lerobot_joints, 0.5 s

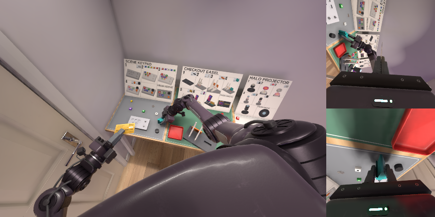R joints 27 20 -7 35 -59 -29 -23, 534 -243 34, 19 46 -87, -93 37 0, 29. L joints -22 16 -3 119 -50 2 -69, 406 13 343, 50 -86 -9, 17 0 98, 0. Torso joints 942. Base. Head -28 54. Camera 119 -35 843, 51 -27 -81, -46 -89 0
{"right_j1.pos": 27.2, "right_j2.pos": 19.9, "right_j3.pos": -7.0, "right_j4.pos": 35.3, "right_j5.pos": -58.9, "right_j6.pos": -29.2, "right_j7.pos": -23.4, "right_grip.pos": 26, "left_j1.pos": -22.2, "left_j2.pos": 15.5, "left_j3.pos": -3.5, "left_j4.pos": 118.7, "left_j5.pos": -50.2, "left_j6.pos": 1.9, "left_j7.pos": -69.4, "left_grip.pos": 0, "t1.pos": 941.6, "forward.pos": 0.0, "left.pos": 0.0, "turn_left.pos": 0.0, "pan.pos": -27.7, "tilt.pos": 54.3}

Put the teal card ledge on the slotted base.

{"right_j1.pos": 18.4, "right_j2.pos": 22.6, "right_j3.pos": -5.0, "right_j4.pos": 53.8, "right_j5.pos": -64.1, "right_j6.pos": -31.3, "right_j7.pos": -16.5, "right_grip.pos": 1, "left_j1.pos": -22.4, "left_j2.pos": 15.6, "left_j3.pos": -3.5, "left_j4.pos": 118.9, "left_j5.pos": -50.1, "left_j6.pos": 1.9, "left_j7.pos": -69.4, "left_grip.pos": 0, "t1.pos": 941.5, "forward.pos": 0.0, "left.pos": -0.2, "turn_left.pos": 0.0, "pan.pos": -27.6, "tilt.pos": 54.3}
